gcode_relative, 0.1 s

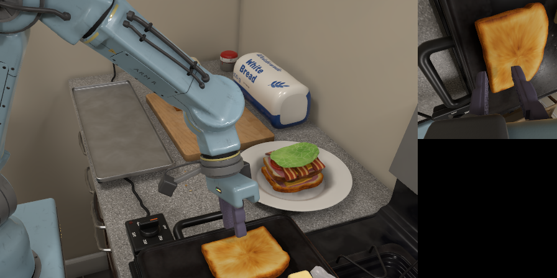R 460 -179 118, 5 -32 -95, 9 -94 33, 30. Base. Camera 226 -695 626, 30 80 -52, 94 -35 1

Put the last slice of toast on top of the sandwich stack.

G4 P0
